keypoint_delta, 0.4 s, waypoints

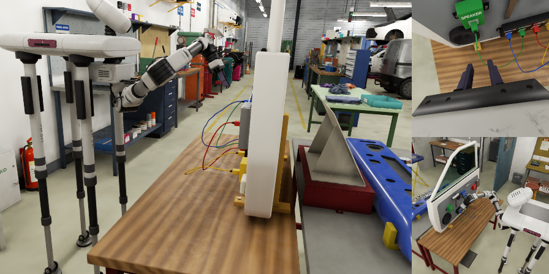R 106 181 1531, 51 85 -13, -23 0 -97, 32. Base. Camera 546, 1 28 96, 100 -4 0

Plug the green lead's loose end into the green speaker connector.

done
